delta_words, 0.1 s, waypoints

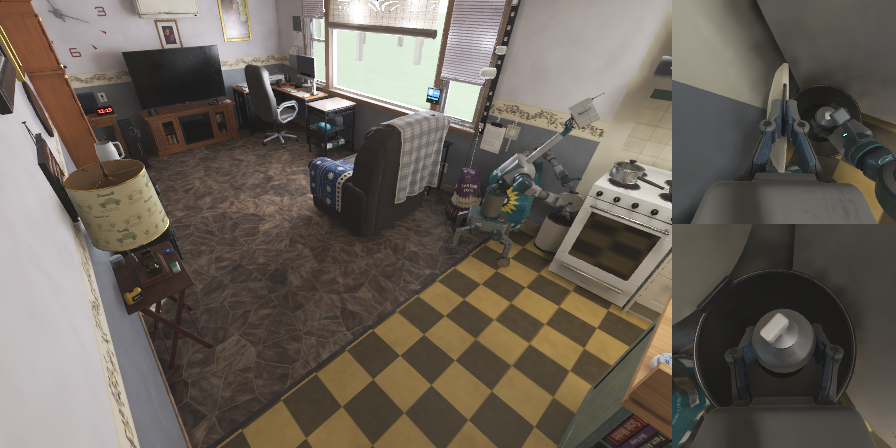R 2109 1615 2358, 69 70 15, 21 0 -98, 64. L 2120 1383 2418, 71 70 -11, -44 32 -84, 5. Base. Camera 1993, 0 59 81, 100 0 0

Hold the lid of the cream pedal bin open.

R up 1 open 27 L right 1 down 2 away 1 tipaway 0 close 5 B501500500
